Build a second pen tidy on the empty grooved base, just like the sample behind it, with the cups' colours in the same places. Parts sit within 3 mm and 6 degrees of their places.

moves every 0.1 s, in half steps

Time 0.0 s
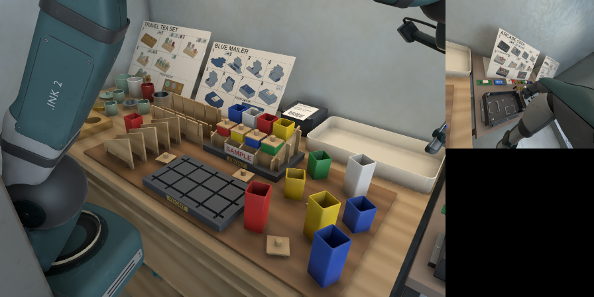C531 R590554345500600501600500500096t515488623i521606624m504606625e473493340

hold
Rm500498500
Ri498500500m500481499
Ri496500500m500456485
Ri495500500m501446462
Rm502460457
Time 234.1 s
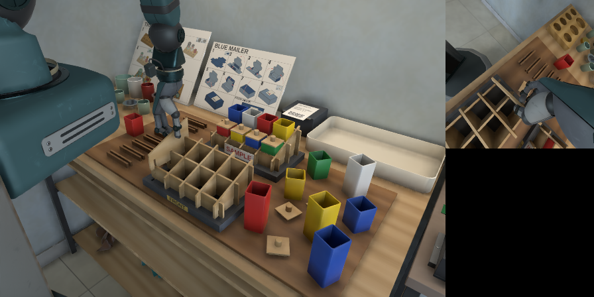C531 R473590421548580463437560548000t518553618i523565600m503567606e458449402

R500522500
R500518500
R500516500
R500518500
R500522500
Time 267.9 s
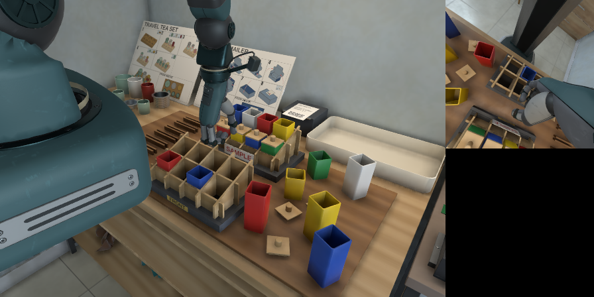C531 R508583413550579537436562454009t516545622i524567600m503570606e479445374

R618498516498526501500
R618502516500526500500
R619506518500526500500
R617508519500526500500
R616514517500526500500
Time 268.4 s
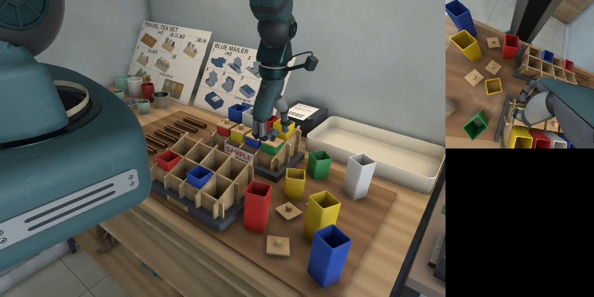C531 R539585417556580523426560470009t516545622i524567600m503570606e495455373

R614520516500526500500
R603530514500524500500
R587538512502520499500
R553546508502512499500
R521544503
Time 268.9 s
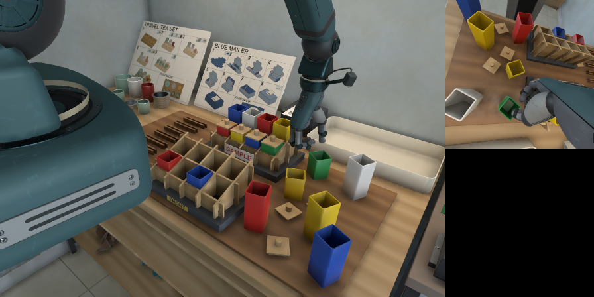C531 R561593419558580513422560482009t516545622i524567600m503570606e507473374

R501528502
R498510501
hold
hold
hold
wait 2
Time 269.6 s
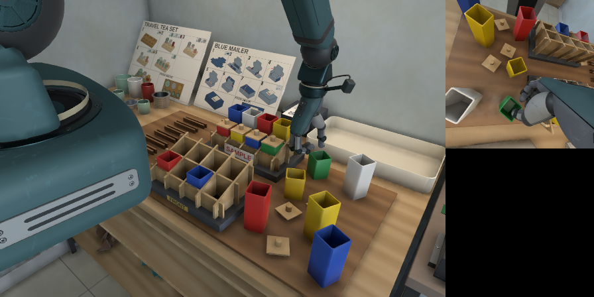C531 R561596419559580513422560483009t516545622i524567600m503570606e508476375

R497518499
R494534499
R497540499
R500538500
R503530501
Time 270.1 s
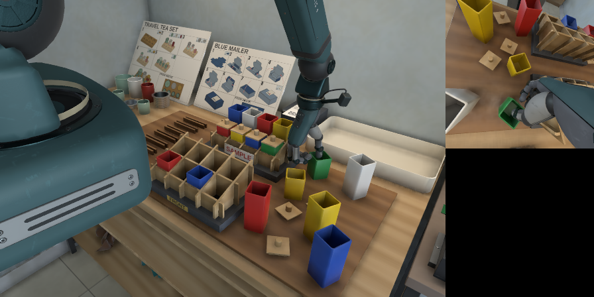C531 R561604419559580513422560483009t516545622i524567600m503570606e509481376

R502524499
R501512502
R500506500
R500500500
hold
Rt502511495i499497501m501497501
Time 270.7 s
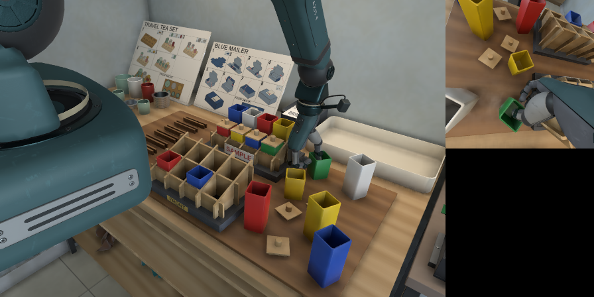C531 R561607419559580513422560483008t516545622i524567600m503570606e509484376

Rt503513494
Rt502512494m501497501
Rt501507496i500497501m500497501
Rt502509494m500497501
Rt502512492m500497501
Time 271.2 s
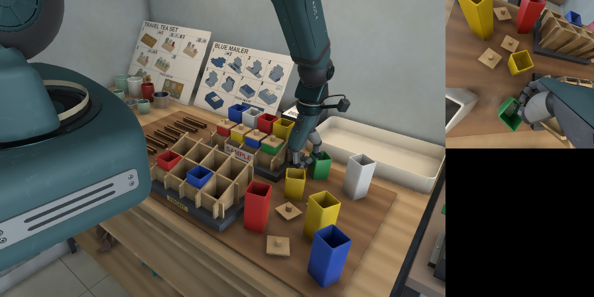C531 R561607419559580513422560483000t519554618i523564602m504566608e509484376

Rm500497501
Rm500497501
hold
Rt501511494
hold
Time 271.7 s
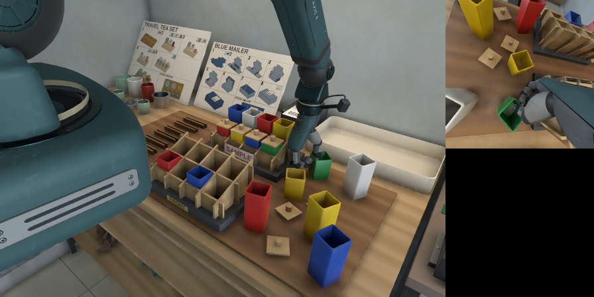C531 R561607419559580513422560483000t519554618i523564602m504565609e509484376

hold
R500488500
R500474500
R500462500
R500460500
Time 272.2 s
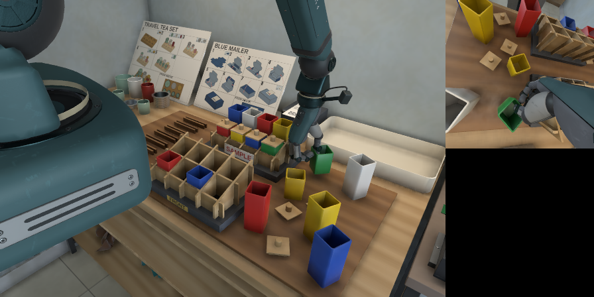C531 R561603419559580513422560483000t519554619i523564602m504565609e509480376

R500474500
hold
R500500500
hold
R499496498
R488478493500496500500
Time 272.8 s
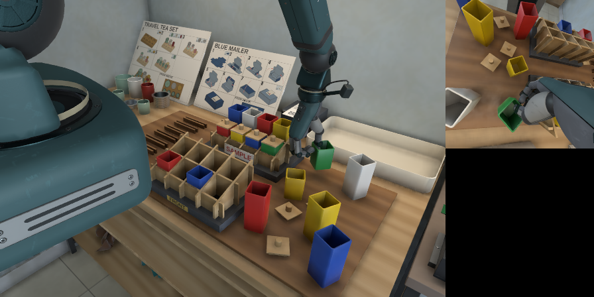C531 R561599420559580513422560483000t519554619i523564602m504565609e508478375

R473460484500492500500
R450448471500484500500
R427444457498478501500
R411446448498472501500
R402452442498470501500
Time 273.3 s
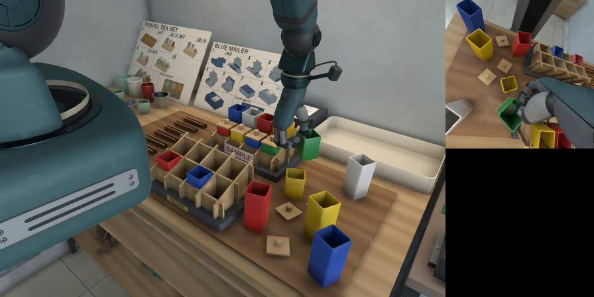C531 R546586412556580523426560470000t519554619i523564602m504565609e500458370

R397460441498468501500
R396464439498468501500
R396470439498468501500
R395476438498466501500
R393484439498466501500
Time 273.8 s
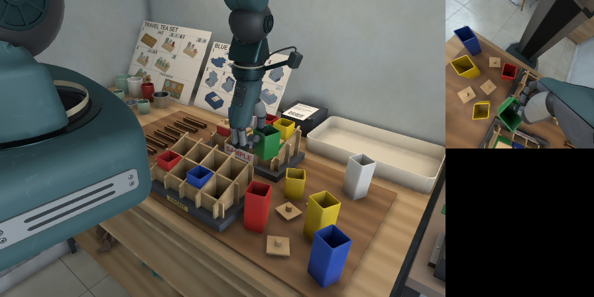C531 R518578396547580538438560450000t519554619i523564602m504565609e486439362

R393494439498468501500
R402512442498470501500
R418528451500474500500
R446542468500482500500
R476544485498492501500
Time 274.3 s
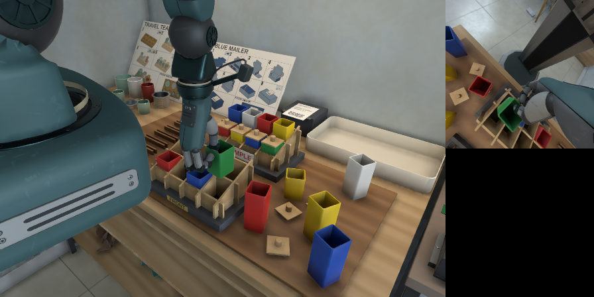C531 R495582384537580548452561437000t519554619i523564602m504565609e478436364

R494530494
hold
hold
hold
hold
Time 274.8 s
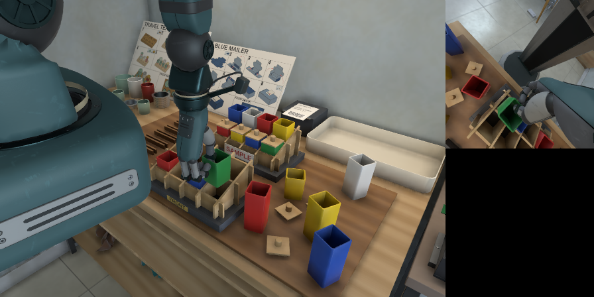C531 R494586383536580548452560436000t519554619i523564602m504565609e479439367

hold
R500500500
hold
hold
R501504504495500503500
R502510506491500504500
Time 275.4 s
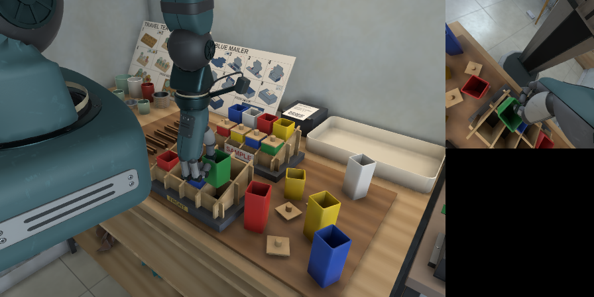C531 R494586384535582546451558434000t519554619i523564602m504565609e479440367

R502514506493500504500
R499516503
R500522500
R499528498
R500530500
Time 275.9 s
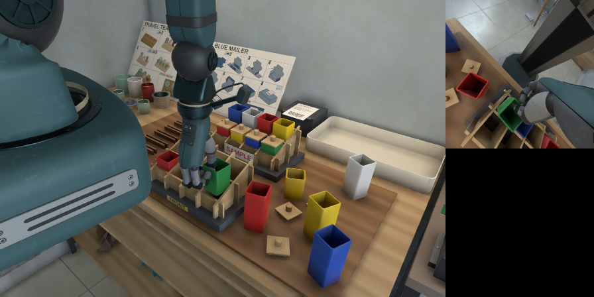C531 R494592384534583544451556433000t519554619i523564602m504565609e481445372

R500528500
hold
R501506497
hold
R500500500
R500500500
